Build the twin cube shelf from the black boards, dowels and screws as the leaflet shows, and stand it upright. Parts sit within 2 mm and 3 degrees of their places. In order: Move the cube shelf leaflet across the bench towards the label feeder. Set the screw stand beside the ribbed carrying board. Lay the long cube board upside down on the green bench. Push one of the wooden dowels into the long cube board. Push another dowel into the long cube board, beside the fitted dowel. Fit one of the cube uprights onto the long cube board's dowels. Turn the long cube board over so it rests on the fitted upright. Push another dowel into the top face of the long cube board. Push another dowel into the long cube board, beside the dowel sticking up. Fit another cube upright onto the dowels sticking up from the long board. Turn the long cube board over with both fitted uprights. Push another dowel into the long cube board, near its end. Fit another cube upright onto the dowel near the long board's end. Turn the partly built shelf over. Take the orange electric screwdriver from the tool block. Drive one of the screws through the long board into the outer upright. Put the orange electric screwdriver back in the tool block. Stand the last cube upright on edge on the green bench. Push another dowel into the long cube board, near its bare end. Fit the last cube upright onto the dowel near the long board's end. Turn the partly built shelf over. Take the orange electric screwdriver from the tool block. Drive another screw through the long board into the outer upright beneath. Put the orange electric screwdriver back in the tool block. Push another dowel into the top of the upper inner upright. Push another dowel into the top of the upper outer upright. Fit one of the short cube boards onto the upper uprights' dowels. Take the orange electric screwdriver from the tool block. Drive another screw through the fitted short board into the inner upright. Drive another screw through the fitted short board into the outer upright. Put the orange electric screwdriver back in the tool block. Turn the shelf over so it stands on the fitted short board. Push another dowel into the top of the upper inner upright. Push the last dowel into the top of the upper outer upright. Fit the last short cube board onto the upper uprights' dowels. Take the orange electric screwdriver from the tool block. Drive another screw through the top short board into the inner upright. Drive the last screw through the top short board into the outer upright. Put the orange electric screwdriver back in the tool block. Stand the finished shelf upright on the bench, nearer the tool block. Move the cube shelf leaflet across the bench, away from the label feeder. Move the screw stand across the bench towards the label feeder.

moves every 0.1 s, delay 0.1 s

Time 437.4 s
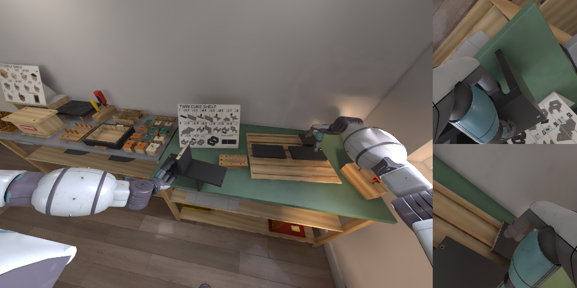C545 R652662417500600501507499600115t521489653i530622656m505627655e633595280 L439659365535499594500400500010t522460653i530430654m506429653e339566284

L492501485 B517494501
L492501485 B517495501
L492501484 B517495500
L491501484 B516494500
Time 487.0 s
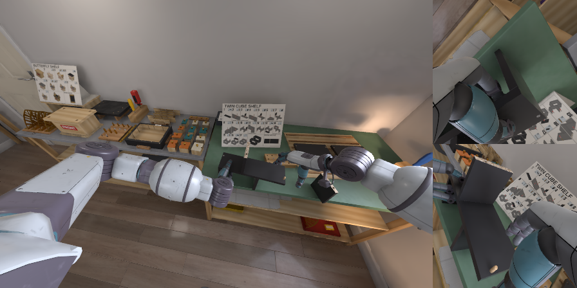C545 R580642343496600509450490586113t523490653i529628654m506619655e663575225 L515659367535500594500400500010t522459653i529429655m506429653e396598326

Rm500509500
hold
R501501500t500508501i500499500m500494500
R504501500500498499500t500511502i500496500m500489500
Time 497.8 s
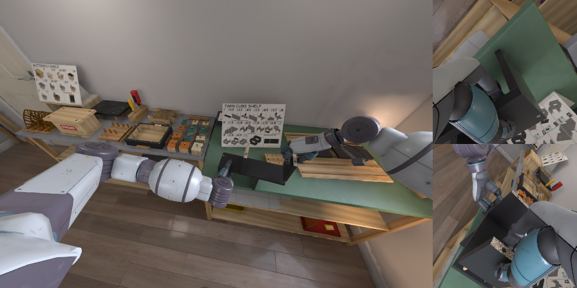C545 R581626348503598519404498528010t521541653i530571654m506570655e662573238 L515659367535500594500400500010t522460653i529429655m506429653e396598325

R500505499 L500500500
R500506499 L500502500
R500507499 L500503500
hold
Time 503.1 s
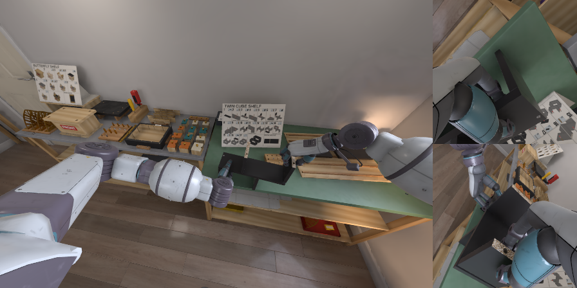C545 R581630348505598519406498535013t519539653i530572655m505573655e662574236 L515659367535500594500400500010t521460653i529430654m505430653e396598325

Rt500499500i500501500m500501500 Li500507498
Rt500495500i500505500m500505500 Lt503483495m501505498
Rt501491500i500511500m501511499
Rt502490500i500514500m501513499
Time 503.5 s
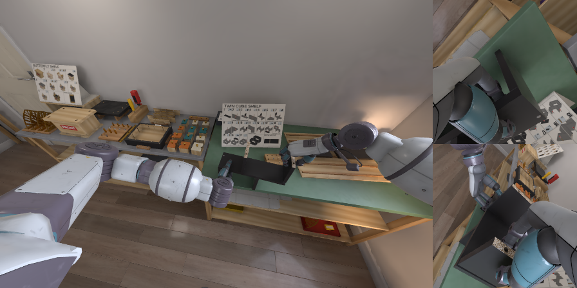C545 R581630348505598519406498535019t519536653i530574654m505576655e662574236 L515659367535500594500400500010t522460653i530430655m506430653e396598325

Rt502490500i499513500m500512499
Rt501490500i499511500m500510500
R500500500t501489500i500510500m500510500
Rt500489500i500511500m500510500
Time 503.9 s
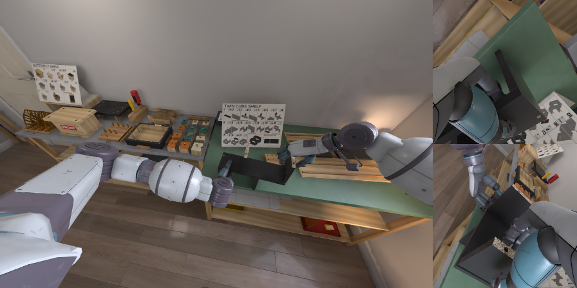C545 R581630348505598519406498535050t521522653i530592655m506592654e662574236 L515659367535499594499400500010t522460653i530430655m506430653e396598325

Rt500492500i500509500m500508500
Rt500496500i500505500m500505500
hold
hold
hold
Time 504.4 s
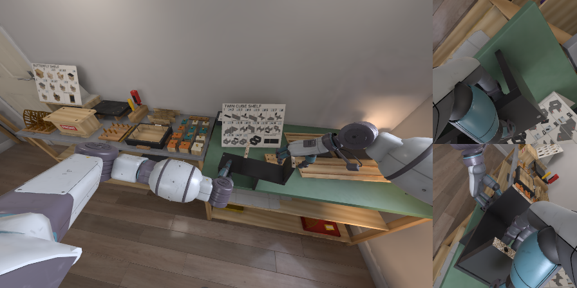C545 R581630348505598519406498535065t521515653i530600655m506600654e662574236 L515659367535500594499400500010t522460653i530430655m506430653e396598325

R500499500
R500495500
R500488500
R500480500e502491502
R501477499499500500500e502489501
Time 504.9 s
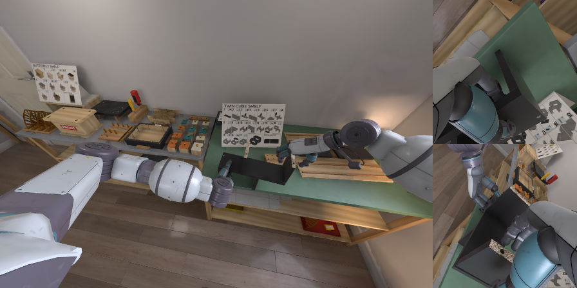C545 R581625348505598519406498535065t521515653i530600655m506600654e662572236 L515659367535499594499400500010t522460653i530430655m506430653e396598325

R504478496497499501500
R509484492495498503500
R515492486492498505500
R518497483490497506500
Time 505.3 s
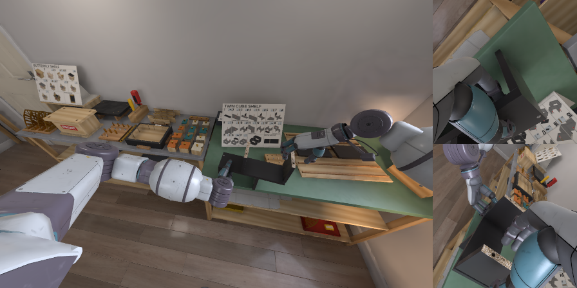C545 R584619345501599513406497533065t521515653i530600655m506601654e663569235 L515659367535499594499400500010t522460653i530430655m506430653e396598325

R518499483490497506500
R513502488492498505500
R507504494
R502504498498499501500
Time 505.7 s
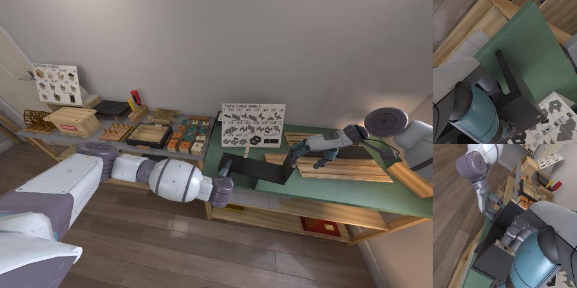C545 R589619339494600503405493531065t521515653i530600655m506601654e664568232 L515659367535500594500400500010t522460653i530430655m506430653e396598325

hold
R500501500
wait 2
R500505500 L500501500t504474491i500513495m500508497
R500509500 L500503500t506461483i499522490m501513494
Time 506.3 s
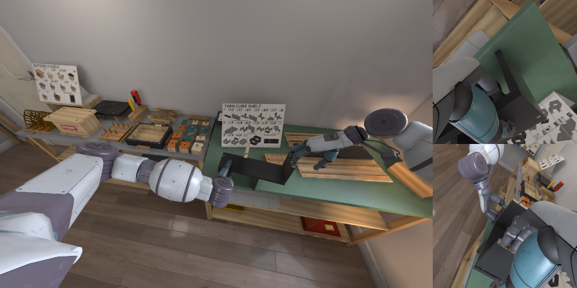C545 R589620339494600502405493530065t521515653i530600655m506601654e664568232 L515659367535500594499400500010t522460653i530430655m506430653e396598325

R500511500 L500504500t507458480i499524489
R500514500i500501500 L500505500t507457480m501514493
R500517500499500498500 L500506500
R501519500i500502501m500502501 L500508500
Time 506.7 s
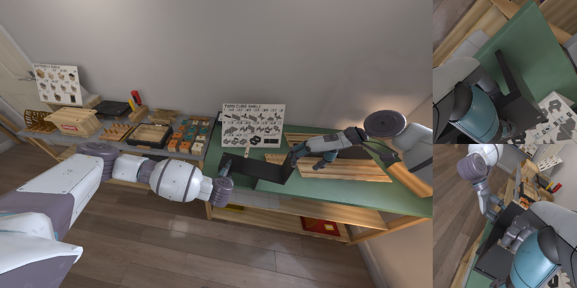C545 R589620340492600503405491530064t521515653i530599654m506600654e664569233 L515660368535499594499400499008t521460653i528432654m507431653e396599326

R501520500 L500508500m500512494
R501521501i500503501 L500509500t505457481i501524488m500510495
R501522501m500502502 L501509500
R500522501 L500509501
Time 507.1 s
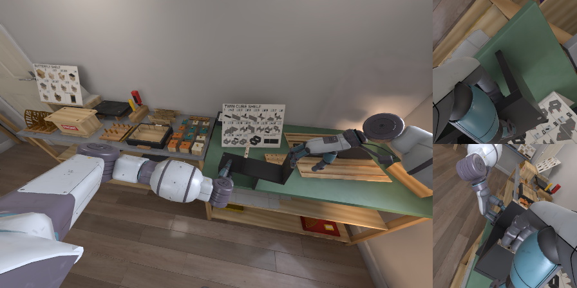C545 R590622341490599504405489530065t521515653i530600654m506600653e664570233 L515660369534498594499400498009t522462654i528434653m506433652e397600326

R500522501i500503501 L500509501
R500522501
Rm500503503
hold
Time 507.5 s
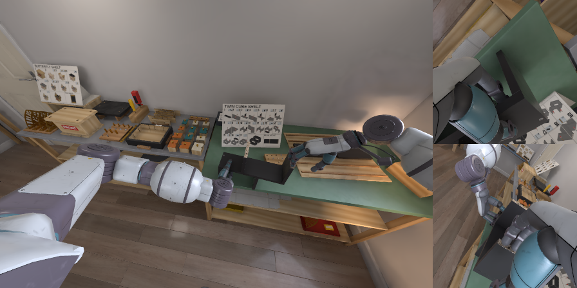C545 R590623341488599504405487530065t521515653i530600654m506600653e664570232 L516661369535498594498400498009t523465654i532436653m506435652e397600327

R501516501i500504502 L500505502i497520490
R500510501m500504503 L500502502
R500504502 L500500501
R499498502 L500498501
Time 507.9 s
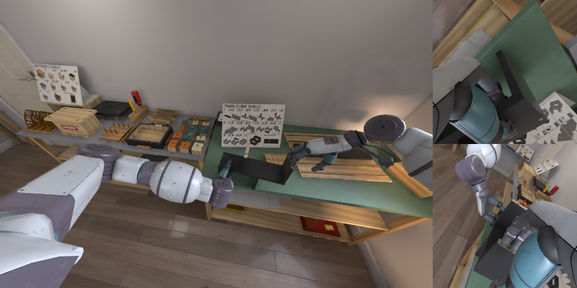C545 R590622340489599504405488530065t521515653i530600655m506601654e664570231 L515660368535498594499400499009t522464654i529436653m506435652e396600326

R498494502 L500497501
R496490504500500495500i500500499 L500497501
R491489509504500495500i500498499m500499499e499495510 Lt505457481i500523488m501510495
R486491514507500494500m500498498
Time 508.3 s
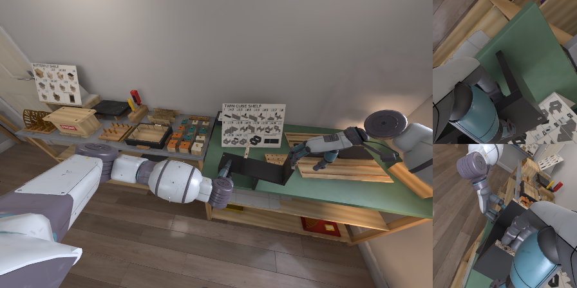C545 R589619339493600503405493530068t521515653i530603656m506603656e664569231 L515659367535499594499400500008t521461654i528433654m506432652e395599325

R482495517508500494500i500498499m500498498
R482495519509500494500m500499499
R487498513506500495500
R493501507503500498500 L500502499
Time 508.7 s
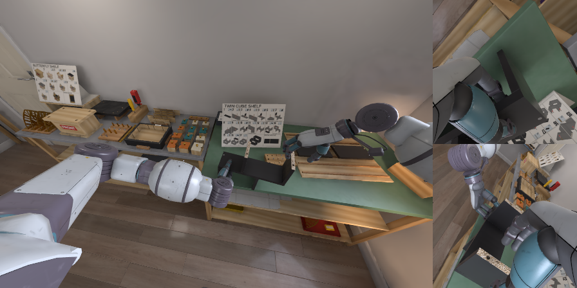C545 R582615347503599515404498530066t521515653i530600654m506601654e662569239 L515658367535499594499400500008t522461654i531433654m506432652e396598325

hold
R500503500501500500500
hold
hold
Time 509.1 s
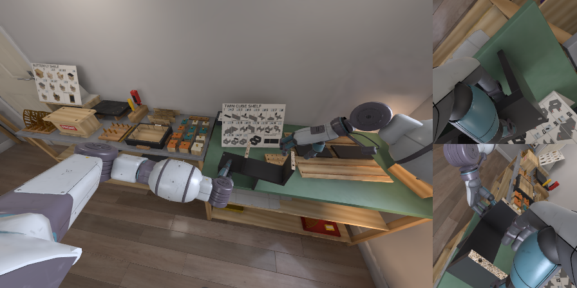C545 R581615349504598517405499530066t521515653i530600654m506601654e662570239 L515658367535499594499400500008t522461654i531433654m506432652e395598325

hold
hold
R500503499 Lt505458482i498525487m500512494
hold
R500503499
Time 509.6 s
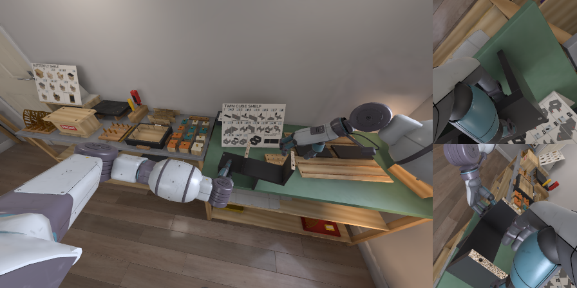C545 R581616349504598517405499530066t521515653i530600654m506601654e662570239 L515659367535499594499400500008t522461654i530433654m506432652e396599325

hold
hold
hold
R498500503501501501500t500503500i500497500m500497500 Lt503476492i500514494m501507497
R494498508504502502500t500505500i500495500m500495500 Lt500498500i500501500m500501500
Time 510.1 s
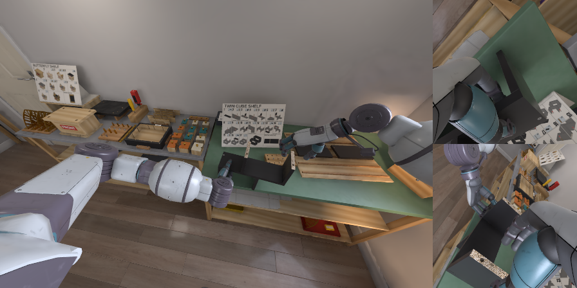C545 R581616349504598517404499530066t521515653i530600654m506601654e662570239 L515659367535499594500400499008t522461654i529433654m505432652e396599325

R489495515507502503500m500495500 Lt500501500i500499500m500499500
R484493520511503505500t500504500i500495500m500495500
R480491525514504506500t500504500 L499501498t500500499i500499499m500499499
R478490528516505507500t500504500m500499500 L498501495i500499500m500499500
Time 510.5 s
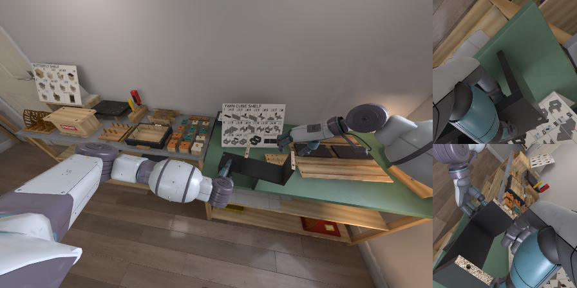C545 R577614354501597526406492532056t521519653i530595654m506596654e661572240 L515659367535499594499400500013t521464654i529431654m505430653e396599325

R477490527517505508500t501517498i500490499m500495499 L496500487t500504500i500496500m500496500
R478491524518505509500t500501500i500500501m500499500 L493500480t500505500i500490500m500490501e494501496
R480493520518505509500i500502500 L489501472500501500500t500506500i500485500m501485501
R481495517517505509500 L485501468t500506499i501485500m501485501
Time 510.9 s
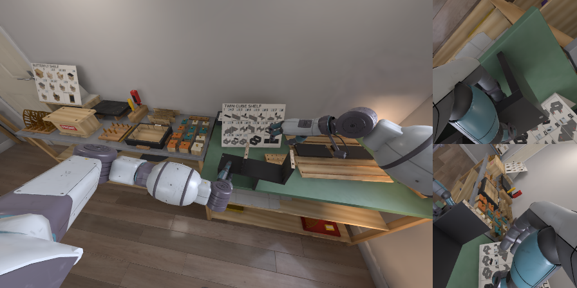C545 R568609366493588547410475535039t522530652i530588654m506591654e660576242 L513659362535499594499400500020t521466654i529426654m505426653e394599324

R483498512517505509500i500502500 L481500464500504500500t500508500i501488501m501488501
R484499507517506510500 L478498465500507500500t500508500i501491501m500492501
R486502500516506511500 L475498467500509500500
R487505495515505511500e492533479 L476497472500509500500e467486485
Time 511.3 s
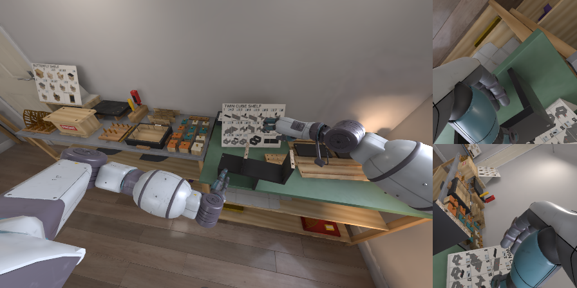C545 R561607373487574566417455534050t521523653i530593655m506593654e658584239 L506658348540500592499400500045t521475653i530409655m506409654e385599319

R491506492513505509500e488539476 L483498481500507500500t500501500m500499500
R493507490511504508500 L491498490500505500500
R496508489510505508500 L495500494500503501500
R496511487510505508500 L496501496
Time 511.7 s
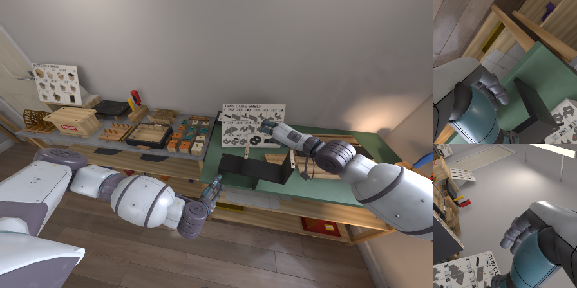C545 R556608370482558580428438529050t521523653i530593655m506593654e652603228 L499657340550500587500400501050t521478653i530407655m506407655e374594314

R496512484509505508500 L498500498
R497512482509506507500
R497515479509507508500
R496519476510507509500
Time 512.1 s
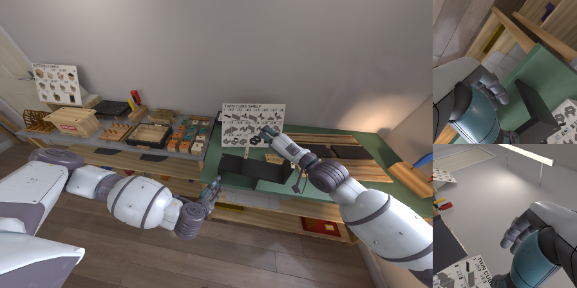C545 R554612365482547587436428526050t521523653i530593655m506593654e642618217 L499657339550501586500400501050t521478653i530407655m506407655e374594313

R495522473510508511500
R494525470510509512500
R493528468510511512500
R492530469510512511500
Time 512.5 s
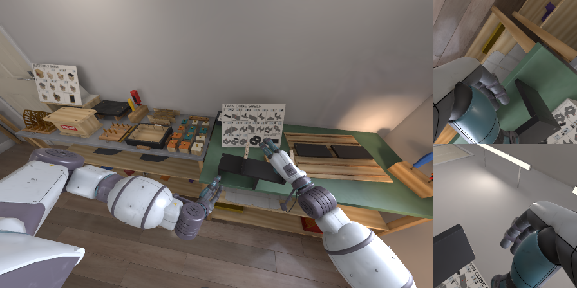C545 R553619354485532593450416521050t521523653i530593655m506593654e621638196 L499657339550501587500400501050t521478653i530407655m506407655e374594313

R490532471510512512500
R488533474510512512500
R485535478509512512500
R483535482509513511500
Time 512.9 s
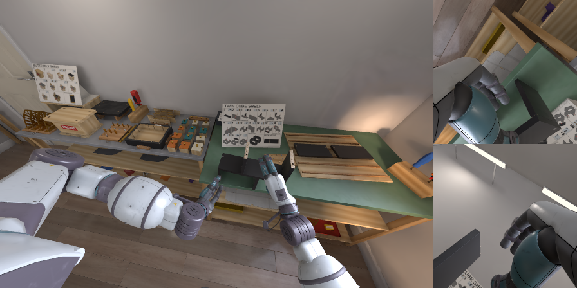C545 R550631343497517598468406515050t521523653i530593655m506593654e592650176 L499657339550501587500400500050t521478653i530407655m506407655e374594313

R481535485508513511500
R479535488508513511500
R478535492508513510500e441509503
R477533496508514509500e456509512
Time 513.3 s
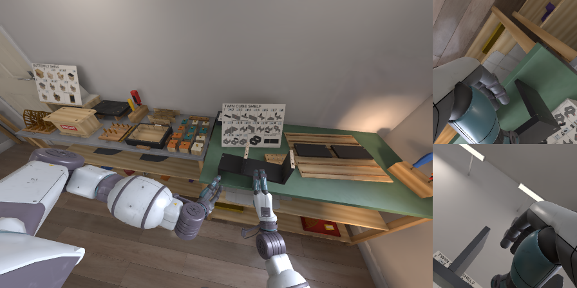C545 R543646335515505599488401507050t521523653i530593655m506593654e559656170 L499657339550501587500400500050t521478653i530407655m506407655e374594313

R481529502506512508500e473509520
R487523509504509506500e486509524
R494514514503506504500e496508525
R499508515501504502500e504506521
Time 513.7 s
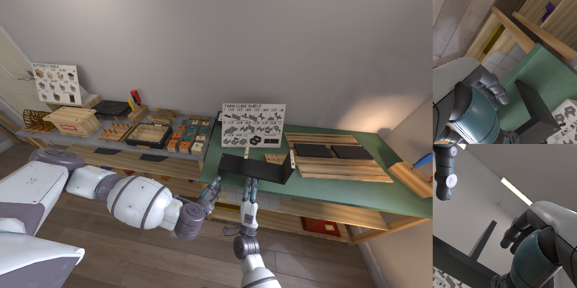C545 R537656335528499596497400500050t521523653i530593655m506593654e552658176 L499657338550500587500400500051t521478653i530407655m506407655e374594313

R502503512500502501500e508503515
R502501507e510501509
R501500503e509500504
hold
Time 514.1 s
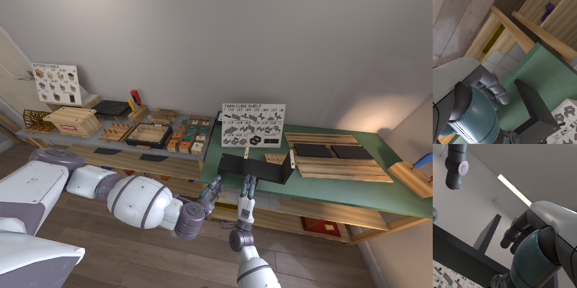C545 R537658340532498595499400498050t521523653i530593655m506593654e554660183 L499657339550500587500400500051t521478653i530407655m506407655e374594313

hold
hold
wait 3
R500499500 L500499501
R500498500
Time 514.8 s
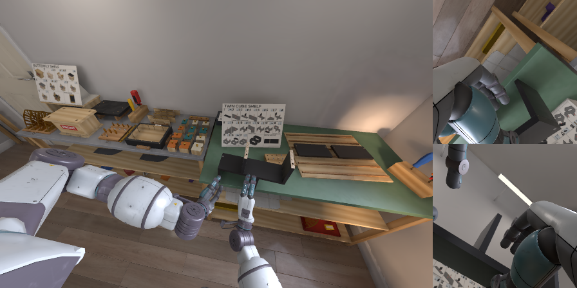C545 R538658341532499595499400499050t521523653i530593655m506593654e555660183 L499657339550501587500400500051t521478653i530407655m506407655e374594313

hold
hold
R502500504500499500500t500501500i500499500e508501506
R504500510500498500500t500504500i500495500m500496500e517502512
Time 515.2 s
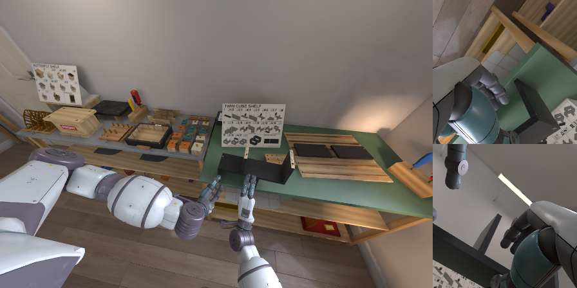C545 R538658341532498595499400499050t521523653i530593655m506593654e555660183 L499657339550501587500400500051t521478653i530407655m506407655e374594313

R508500520501497501500t500505500m500495500e529502524
R510501527501497501500t500505500i500495500m500495500e534502533
R511499532500498500500t500504500i500495500m500495500e525502535
R509502531t500503500
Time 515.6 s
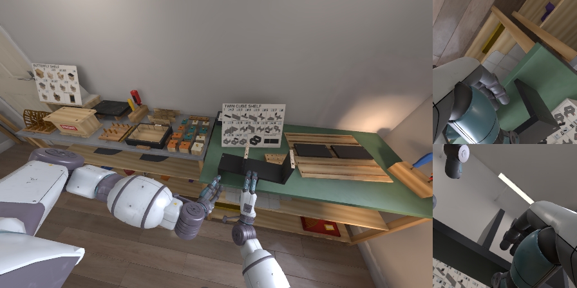C545 R540657348528497596500400497041t521527653i530588655m506588654e566661193 L499657339550500587500400500051t521478653i530407655m506407655e374594313

R506499526t500503500m500499500
R504500518t501515497i500490498m500495499
R502500510t500501500i501500500m500499500
Ri500502500
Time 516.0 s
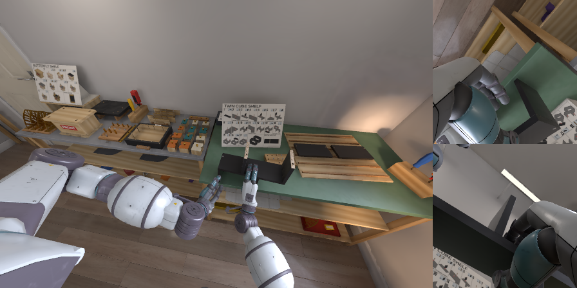C545 R543657359528498596500400498031t522533653i530583654m506585654e568662202 L499657339550501587500400500051t521478653i530407655m506407655e374594313

R501500501i500505501
hold
Rm500501500
hold
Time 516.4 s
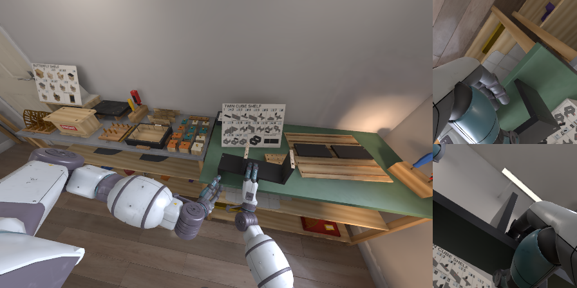C545 R543658360528498596500400498033t521531653i530585655m506584654e568662203 L499657339550501587500400500051t521478653i530407655m506407655e374594313

Rt500502500i500498500m500499500
Rt500505500i500495500m500495500
Ri500495500
Rt500504500i500494500m500495500
Rt500504500i500494500m500495500
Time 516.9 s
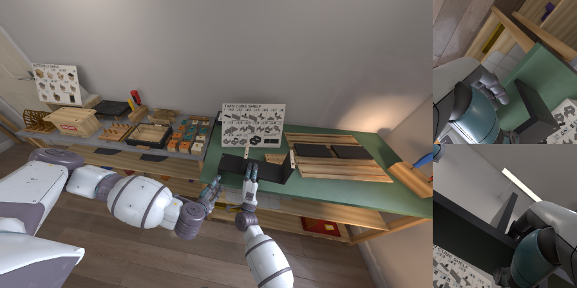C545 R543658360528498596500400498024t522536653i530579655m506580654e568662203 L499657339550501587500400500051t521478653i530407655m506407655e374594313

Ri500494500m500495500
Rt500504500i500494500m500495500
Rt500504500i500494500m500495500
Rt500504500i500499499m500495500
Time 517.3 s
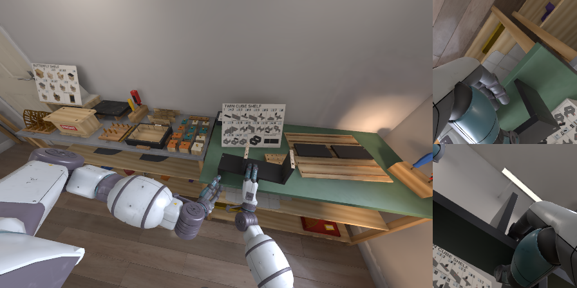C545 R543657360528498596500400498015t522539653i530574655m506575654e568662203 L499657339550501587500400500051t521478653i530407655m506407655e374594313

R500500500t500501500i500500499m500501500
Rt501511497i500490497m500497498
Rt502524491i499481494m501492496
Rt503533486i499475490m501488494
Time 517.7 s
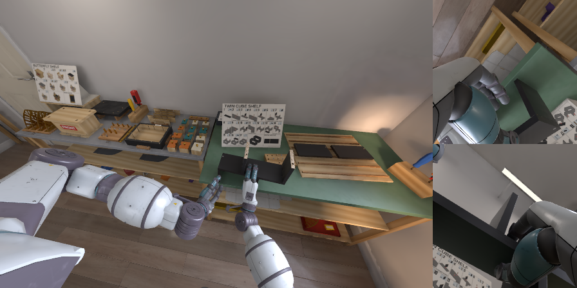C545 R543657360528498596500400498011t522542653i530572655m506574654e568662203 L499657339550501587500400500051t521478653i530407655m506407655e374594313

hold
Rt504532486i499476489m500489495
Ri499476490
hold
hold
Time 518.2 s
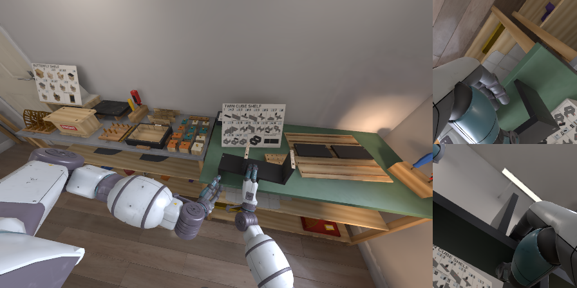C545 R543657360528498596500400498009t520543652i525571654m505572654e568662203 L499657339550501587500400500051t521478653i530407655m506407655e374594313

R501498500
R500494500
R500488500500500498500
R500480500499500496500
R501474500498500492500t506535486m501493497
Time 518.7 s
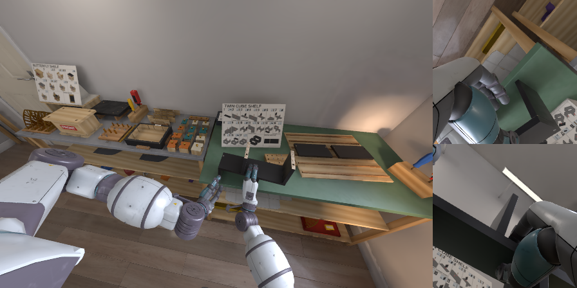C545 R543656359527498596499400499009t520540653i525569654m506570653e568662202 L499657339550501587500400501051t521478653i530407655m506407655e374594313

R500470499497500488500
R500470499497499484500e521495493
R500472499496499482500e524494494
R501476500495499482500
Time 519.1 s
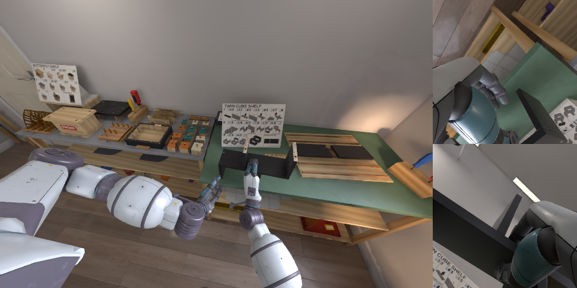C545 R543645360527498596483401503009t521540653i525569654m506569653e572661199 L499657339550500587500400500051t521478653i530407655m506407655e374594313

R501478499495499482500
R500480499496499481500
R500483499496499481500
R501486500496499482500
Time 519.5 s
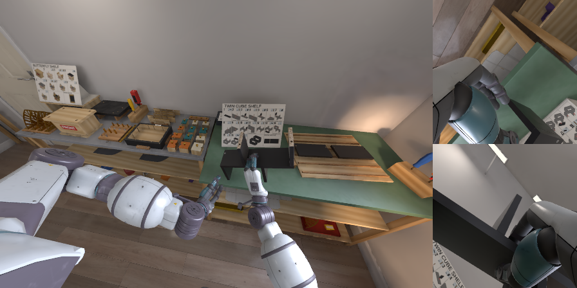C545 R543636360526499597458410510009t521540653i525569654m506569653e580659196 L499657339550501587500400500051t521478653i530407655m506407655e374594313

R501488500495499482500
R501490500495499481500t504535486
R500492499496499481500
R501494499496499482500
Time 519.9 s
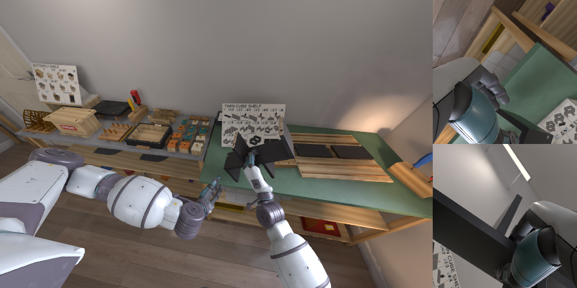C545 R543632360525499597436425516009t521540653i525569654m506569653e586657195 L499657339550501587500400500051t521478653i530407655m506407655e374594313

R501496500495499482500
R501497500495499482500
R500498500495499482500t503536485m500495498
R500499500495499482500
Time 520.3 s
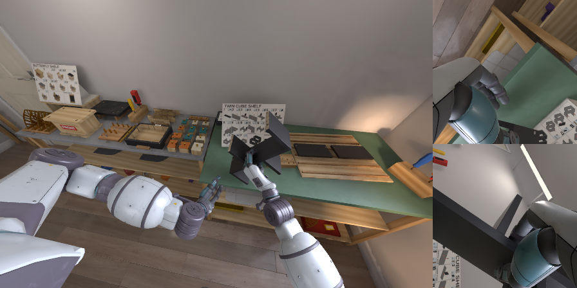C545 R544630360524499597419445519009t521540653i525569654m506569653e592655195 L499657339550501587500400500051t521478653i530407655m506407655e374594313

R501498500496499481500
R501498500496499481500
R501498499496499482500
R500498500495500482500
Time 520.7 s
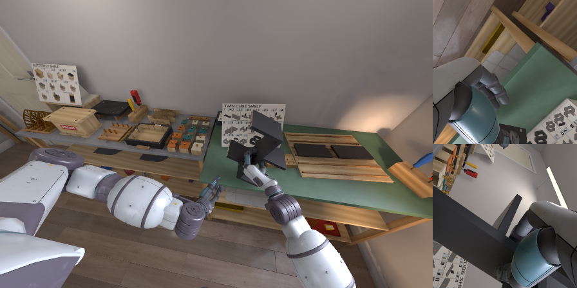C545 R544631360523499597407470521009t521541653i525570654m506570653e599652197 L499657339550501587500400500051t521478653i530407655m506407655e374594313

R500498500495500482500i504477490m500494497e510496508
R500498500495499482500
R500498500496499481500t501535485i500478490e513495511
R501498500496499481500t495535485i490487494
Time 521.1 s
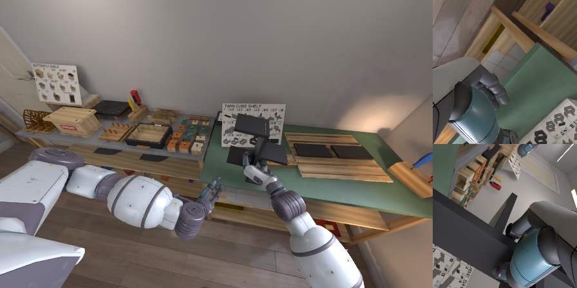C545 R544631360522500598403496522009t527540653i539568654m506571654e604650200 L499657339550501587500400500051t521478653i530407655m506407655e374594313

R500498500495499482500t498535485i491490495m501485493
R500497500496500482500t504533486i496484493m501482492
R500498500496500482500t505531487i498480491
R500498500496500482500t503529488i497476490
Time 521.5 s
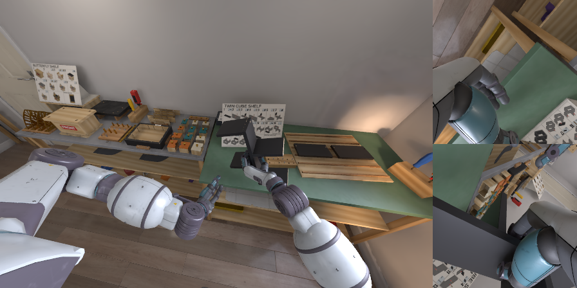C545 R544631360521500598406527520009t522545652i532573655m505575655e610647207 L499657339550501587500400500051t521478653i530407655m506407655e374594313

R500498500495499482500m501487494e510494519
R501499500495499481500
R500499500495500481500t499530487i499474489m501489495
R500500500496500482500
